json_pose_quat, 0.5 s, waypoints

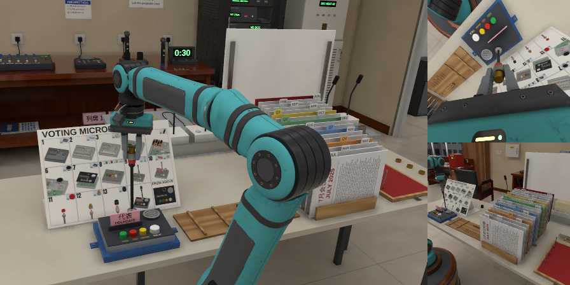R 342 193 248, 0 1 -100, 11 99 1, 24. Base. Camera -781 103 737, 92 -12 -37, -10 -99 7
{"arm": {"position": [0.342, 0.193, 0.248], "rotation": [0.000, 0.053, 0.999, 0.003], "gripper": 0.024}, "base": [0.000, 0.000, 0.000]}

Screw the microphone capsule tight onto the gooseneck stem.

{"arm": {"position": [0.341, 0.193, 0.247], "rotation": [0.000, 0.583, 0.812, -0.001], "gripper": 0.000}}
